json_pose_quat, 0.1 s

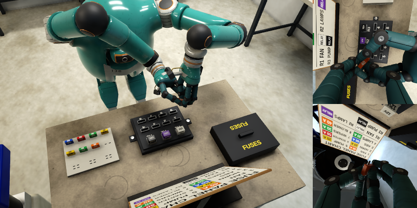R 522 105 193, 99 13 -7, -15 89 -44, 18, tips 0 -8 138, 12 24 147, -12 29 145. L 513 117 191, 16 -18 -97, -99 -2 -16, 0, tips 0 5 142, 12 -10 147, -12 -10 144. Base. Camera 948 -156 814, -57 23 -79, 35 94 1
{"right": {"position": [0.522, 0.105, 0.193], "rotation": [0.673, -0.210, 0.700, -0.110], "gripper": 0.018, "thumb": [0.000, -0.008, 0.138], "index": [0.012, 0.024, 0.147], "middle": [-0.012, 0.029, 0.145]}, "left": {"position": [0.513, 0.117, 0.191], "rotation": [0.009, 0.705, -0.698, 0.121], "gripper": 0.000, "thumb": [0.000, 0.005, 0.142], "index": [0.012, -0.010, 0.147], "middle": [-0.012, -0.010, 0.144]}, "base": [0.000, 0.000, 0.000]}

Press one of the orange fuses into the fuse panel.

{"right": {"position": [0.523, 0.100, 0.195], "rotation": [0.673, -0.196, 0.705, -0.109], "gripper": 0.003, "thumb": [0.000, 0.011, 0.128], "index": [0.012, -0.003, 0.137], "middle": [-0.012, -0.002, 0.136]}, "left": {"position": [0.513, 0.118, 0.188], "rotation": [0.011, 0.710, -0.694, 0.120], "thumb": [0.000, -0.023, 0.122], "index": [0.012, 0.018, 0.130], "middle": [-0.012, 0.017, 0.131]}}
